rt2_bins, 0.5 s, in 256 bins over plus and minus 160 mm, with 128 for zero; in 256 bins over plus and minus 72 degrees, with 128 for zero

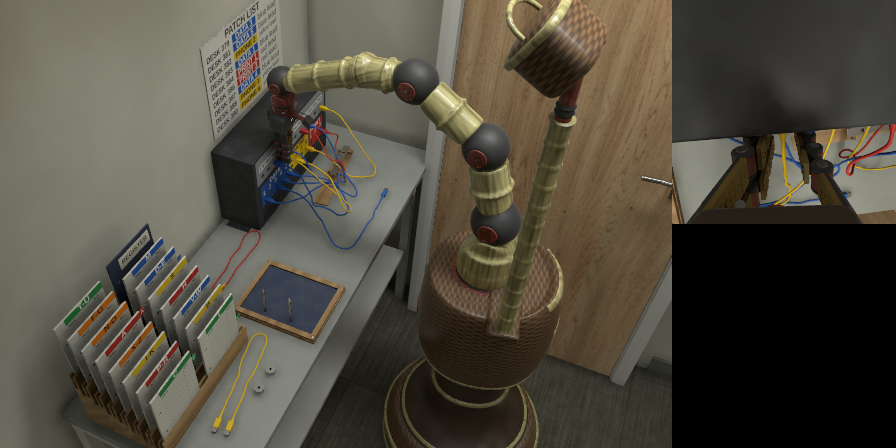R 664 -243 1013, 4 -12 -99, -22 -97 10, 24. Camera 165 1292 2308, 16 -69 -71, -98 -22 0

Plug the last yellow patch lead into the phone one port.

0 115 136 152 128 128 130 209
